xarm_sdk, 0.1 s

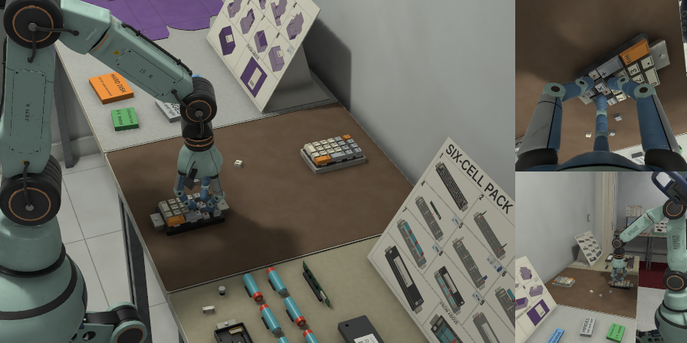R 306 -68 43, 0 -1 -100, -46 89 -1, 25, tips 0 -21 147, 16 10 147, -18 11 147. Base. Camera -119 -1418 1199, 30 74 -61, 93 -37 1
arm.set_servo_cartesian([306.1, -68.2, 42.8, -179.4, -0.3, -152.4])
arm.set_gripper_position(149)
arm.move_thumb(0.0, -20.9, 146.8)
arm.move_index(16.2, 10.2, 146.5)
arm.move_middle(-17.9, 11.2, 146.6)
base.move(0.0, 0.0, 0.0)

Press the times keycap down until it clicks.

arm.set_gripper_position(147)
arm.move_thumb(0.0, -20.7, 146.7)
arm.move_index(17.9, 10.0, 146.4)
arm.move_middle(-17.4, 10.3, 146.6)
base.move(-0.1, 0.0, 0.0)
